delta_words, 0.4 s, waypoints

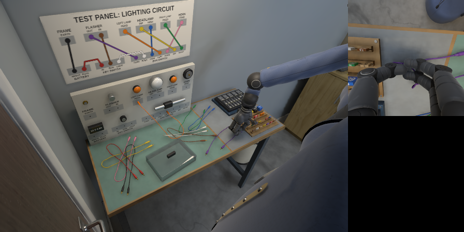R 418 886 830, -1 100 0, -87 -1 -49, 0, tips 0 -9 157, 15 5 159, -15 3 159. Base. Camera 912, 2 68 74, 100 -3 0

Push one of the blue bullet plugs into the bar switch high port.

R right 8 down 18 away 6 tipaway 0 open 2t500491501i500511500m500512502 B500500500
